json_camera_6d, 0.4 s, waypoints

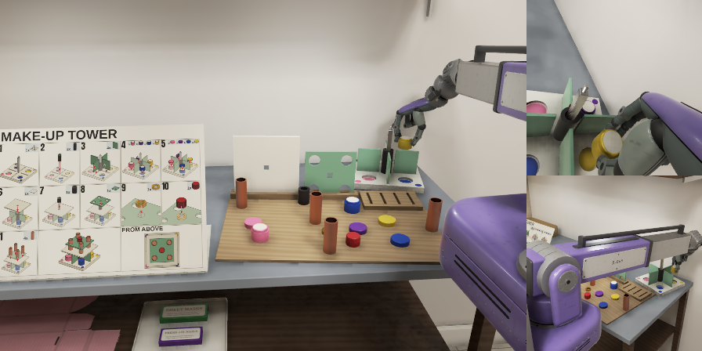R 417 -107 1335, -8 94 33, -68 -29 68, 33, tips 15 21 122, 24 69 123, 6 68 122, -8 29 64, -17 31 57. Base. Camera 538, -1 -92 -39
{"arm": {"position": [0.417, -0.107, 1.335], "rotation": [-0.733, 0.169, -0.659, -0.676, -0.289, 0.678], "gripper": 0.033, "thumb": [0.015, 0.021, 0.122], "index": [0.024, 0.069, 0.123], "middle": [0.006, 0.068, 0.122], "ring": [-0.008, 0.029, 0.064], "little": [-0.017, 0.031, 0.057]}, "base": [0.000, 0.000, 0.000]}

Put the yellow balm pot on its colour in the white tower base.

{"arm": {"position": [0.418, -0.056, 1.357], "rotation": [-0.734, 0.173, -0.657, -0.676, -0.290, 0.678], "gripper": 0.018, "thumb": [0.016, 0.039, 0.117], "index": [0.023, 0.059, 0.121], "middle": [0.006, 0.060, 0.120], "ring": [-0.008, 0.029, 0.062], "little": [-0.016, 0.030, 0.058]}, "base": [0.000, 0.000, 0.000]}
